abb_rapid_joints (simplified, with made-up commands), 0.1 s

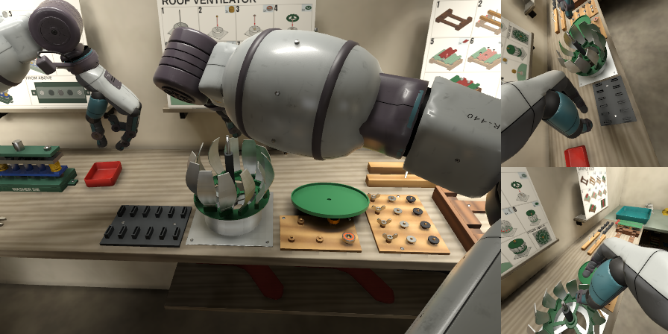R joints 140 31 -87 115 -121 102 -39, 755 1 265, 41 33 -85, 62 -79 -1, 18, tips 21 31 153, 23 85 155, 9 55 93. L joints 141 64 -86 110 99 -87 -5, 658 305 224, -14 33 -93, -61 72 34, 6, tips 22 -40 153, 24 -77 155, 9 -55 93. Torso joints 308. Base. Camera 196 -264 574, 75 36 -55, 41 -91 -3
T_ROB_R: MoveAbsJ [139.8,31.0,-86.7,115.3,-120.7,101.5,-38.5], v10, fine, tool0;
T_ROB_R: g_MoveTo 18.0;
T_ROB_R: Set_thumb [21.4,31.3,153.1];
T_ROB_R: Set_index [22.5,84.9,154.7];
T_ROB_R: Set_middle [8.7,54.6,93.1];
T_ROB_L: MoveAbsJ [140.7,63.8,-86.0,110.5,98.7,-87.3,-4.7], v10, fine, tool0;
T_ROB_L: g_MoveTo 5.9;
T_ROB_L: Set_thumb [21.6,-39.6,153.2];
T_ROB_L: Set_index [24.0,-76.9,155.1];
T_ROB_L: Set_middle [8.9,-54.8,93.3];
Set_torso [308.3];
Set_base [0.0,0.0,0.0];

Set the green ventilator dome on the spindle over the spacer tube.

T_ROB_R: MoveAbsJ [145.1,29.5,-93.0,114.4,-115.6,104.6,-28.4], v300, fine, tool0;
T_ROB_R: g_MoveTo 18.1;
T_ROB_R: Set_thumb [21.3,31.7,153.0];
T_ROB_R: Set_index [22.6,84.3,154.6];
T_ROB_L: MoveAbsJ [140.6,63.8,-86.0,110.5,98.7,-87.2,-4.7], v10, fine, tool0;
T_ROB_L: g_MoveTo 5.5;
T_ROB_L: Set_thumb [21.6,-39.7,153.2];
T_ROB_L: Set_index [24.1,-76.2,155.3];
T_ROB_L: Set_middle [8.9,-54.8,93.4];
Set_base [0.1,-0.1,0.0];
